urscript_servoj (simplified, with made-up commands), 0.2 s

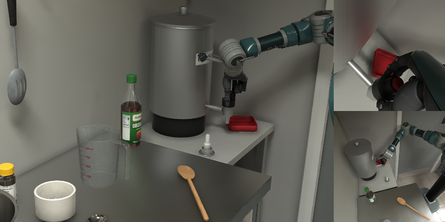R joints 90 64 -105 104 -125 95 -56, 510 -380 147, 0 1 -100, 16 -99 -1, 41, tips 15 20 124, 24 76 125, 6 75 125, -10 40 64, -21 39 58. Torso joints 782. Base. Camera -52 1382 776, 39 -85 -35, -91 -42 3
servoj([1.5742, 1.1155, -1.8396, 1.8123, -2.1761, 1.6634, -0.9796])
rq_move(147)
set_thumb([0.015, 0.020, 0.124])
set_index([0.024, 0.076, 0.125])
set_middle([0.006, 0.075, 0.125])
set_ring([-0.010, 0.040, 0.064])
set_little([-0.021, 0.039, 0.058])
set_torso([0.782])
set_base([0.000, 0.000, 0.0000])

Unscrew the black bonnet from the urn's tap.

servoj([1.5864, 1.2668, -1.8638, 1.9407, -2.3291, 1.3806, -1.3773])
rq_move(188)
set_thumb([0.016, 0.035, 0.121])
set_index([0.023, 0.067, 0.124])
set_middle([0.006, 0.066, 0.123])
set_ring([-0.010, 0.040, 0.061])
set_little([-0.020, 0.039, 0.056])
set_base([0.000, 0.000, 0.0002])
